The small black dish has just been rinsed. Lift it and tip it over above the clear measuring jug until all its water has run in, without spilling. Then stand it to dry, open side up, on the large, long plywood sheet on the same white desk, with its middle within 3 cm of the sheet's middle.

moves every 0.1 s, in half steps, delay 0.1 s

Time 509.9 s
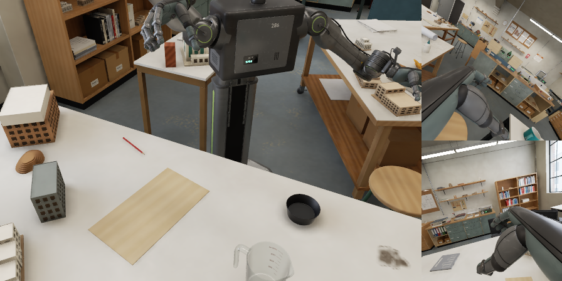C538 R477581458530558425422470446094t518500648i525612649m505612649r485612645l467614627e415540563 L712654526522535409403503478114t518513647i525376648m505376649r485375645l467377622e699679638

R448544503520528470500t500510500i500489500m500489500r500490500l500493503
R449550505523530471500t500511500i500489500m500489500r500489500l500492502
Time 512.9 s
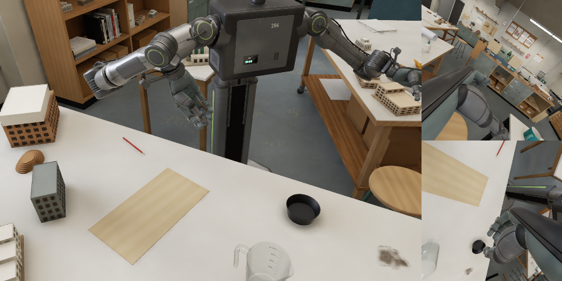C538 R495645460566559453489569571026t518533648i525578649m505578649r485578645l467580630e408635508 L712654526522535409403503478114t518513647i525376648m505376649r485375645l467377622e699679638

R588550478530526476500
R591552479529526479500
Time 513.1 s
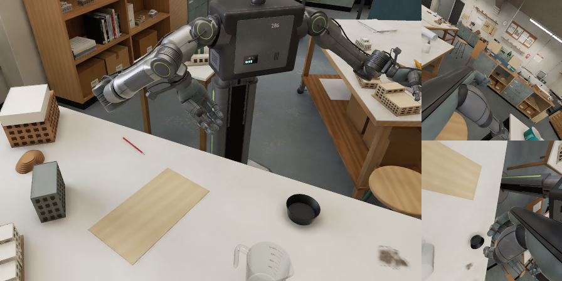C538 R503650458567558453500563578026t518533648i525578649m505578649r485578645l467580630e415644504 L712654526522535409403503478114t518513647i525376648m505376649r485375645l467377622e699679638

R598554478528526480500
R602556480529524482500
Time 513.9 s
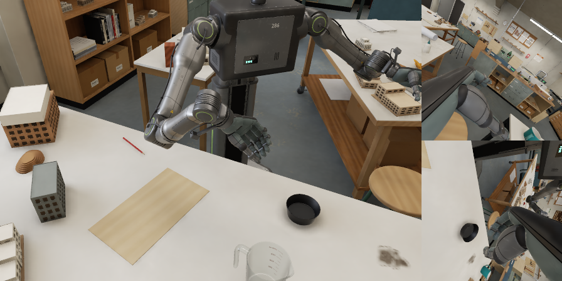C538 R540672451563562454535531589026t518533648i525578649m505578649r485578645l467580630e456679496 L712654526522535409403503478114t518513647i525376648m505376649r485375645l467377622e699679638

R615570508520524500500
R614570514520522503500
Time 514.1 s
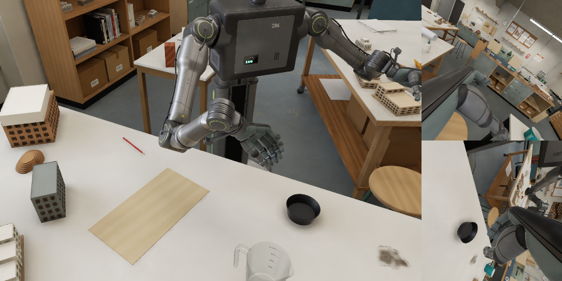C538 R551678451560565453542525587026t518533648i525578649m505578649r485578645l467580630e468686498 L712654526522535409403503478114t518513647i525376648m505376649r485375645l467377622e699679638

R611572521517520507500
R609574527515520511500
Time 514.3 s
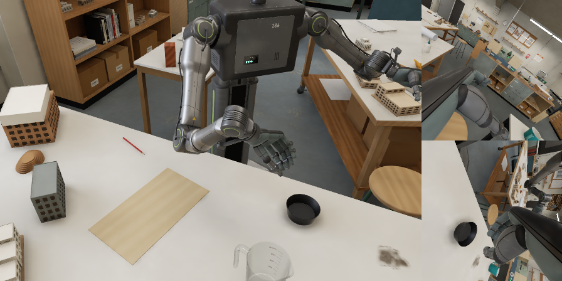C538 R561685452556569453547520586026t518533648i525578649m505578649r485578645l467580630e480692501 L712654526522535409403503478114t518513647i525376648m505376649r485375645l467377622e699679638

R605574535513518515500
R599570542512516516500
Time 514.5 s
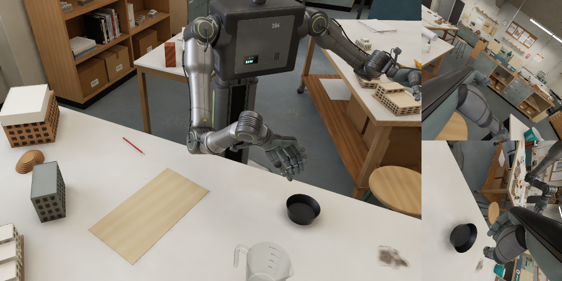C538 R571692454551573454551517584026t518533648i525578649m505578649r485578645l467580630e493696505 L712654526522535409403503478114t518513647i525376648m505376649r485375645l467377622e699679638

R587564545510514517500
R572554544507512517500
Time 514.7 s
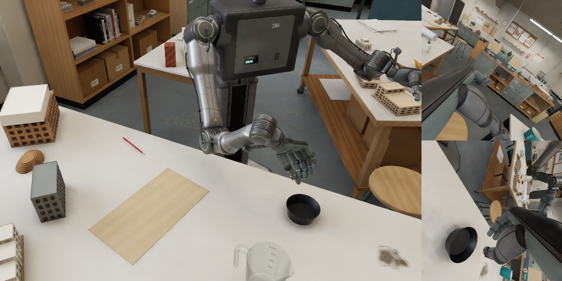C538 R580698458545577454554517582026t518533648i525578649m505578649r485578645l467580630e505699511 L712654526522535409403503478114t518513647i525376648m505376649r485375645l467377622e699679638

R551540537505508514500
R533524528504504509500
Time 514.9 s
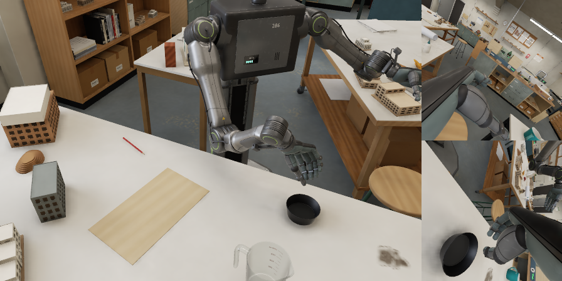C538 R586703462539580455556518581026t518533648i525578649m505578649r485578645l467580630e515701517 L712654526522535409403503478114t518513647i525376648m505376649r485375645l467377622e699679638

R517512517502502506500
hold
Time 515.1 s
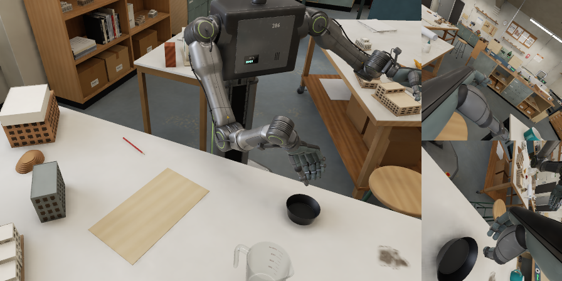C538 R589706464536582455557519580026t518533648i525578649m505578649r485578645l467580630e520702520 L712654526522535409403503478114t518513647i525376648m505376649r485375645l467377622e699679638

hold
hold
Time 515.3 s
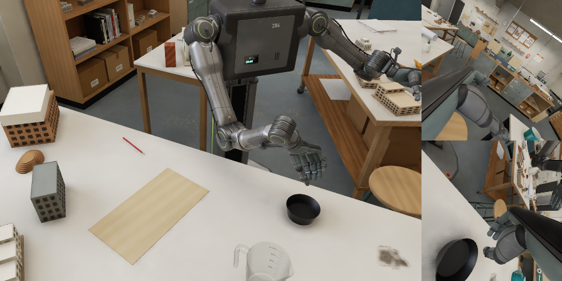C538 R589706464535582455557519580026t518533648i525578649m505578649r485578645l467580630e522702521 L712654526522535409403503478114t518513647i525376648m505376649r485375645l467377622e699679638

hold
hold
R497498502
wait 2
R496496501
hold
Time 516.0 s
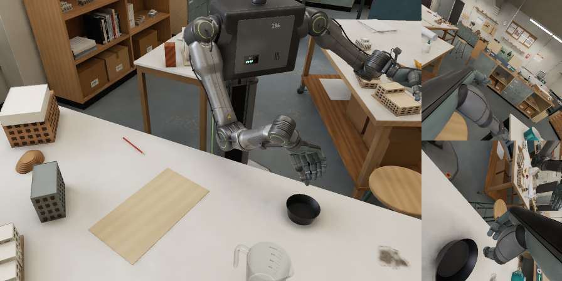C538 R589706465535582455557519580026t518533648i525578649m505578649r485578645l467580630e522702521 L712654526522535409403503478114t518513647i525376648m505376649r485375645l467377622e699679638

hold
hold
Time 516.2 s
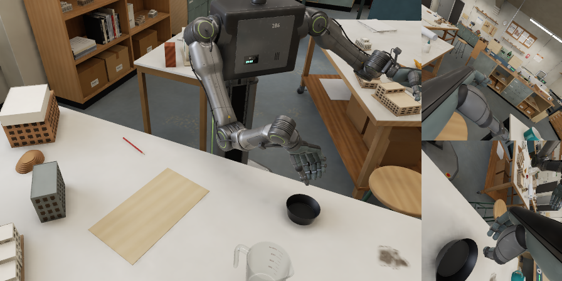C538 R589706465535582455557519580026t518533648i525578649m505578649r485578645l467580630e522702521 L712654526522535409403503478114t518513647i525376648m505376649r485375645l467377622e699679638

R499510498
R502524496
R506550488
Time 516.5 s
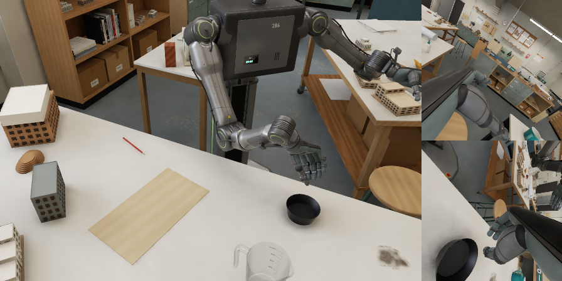C538 R589706464535582455557519580026t518533648i525578649m505578649r485578645l467580630e522702521 L712654526522535409403503478114t518513647i525376648m505376649r485375645l467377622e699679638

R509570481
R511580477
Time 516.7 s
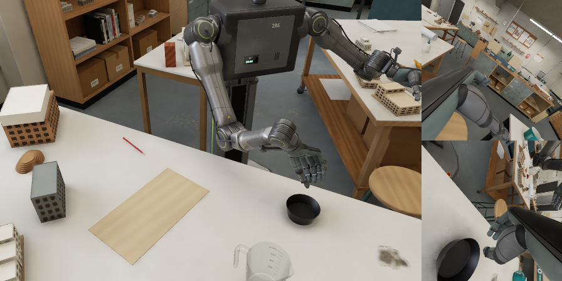C538 R590710463535582455557519580026t518533648i525578649m505578649r485578645l467580630e522702522 L712654526522535409403503478114t518513647i525376648m505376649r485375645l467377622e699679638

R512580479
R510570483
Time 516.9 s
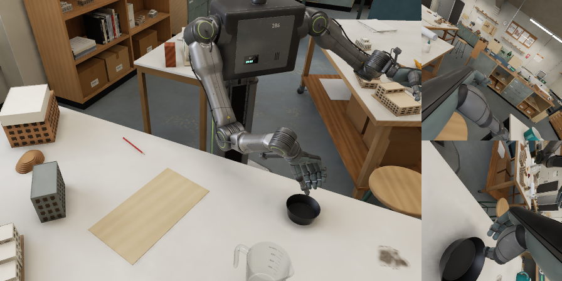C538 R591717461535582456557519580026t518533648i525578649m505578649r485578645l467580630e521703523 L712654526522535409403503478114t518513647i525376648m505376649r485375645l467377622e699679638

R508556487
R504538492499502498500
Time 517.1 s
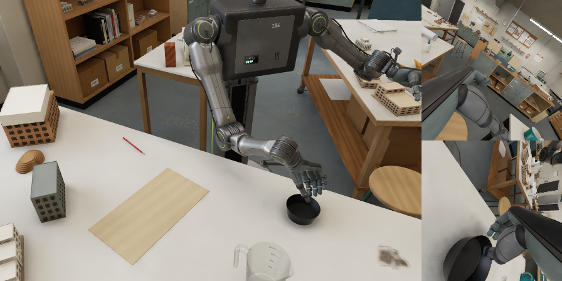C538 R592724459535582456557519580026t518533648i525578649m505578649r485578645l467580630e521704524 L712654526522535409403503478114t518513647i525376648m505376649r485375645l467377622e699679638

R502524496
R500512500
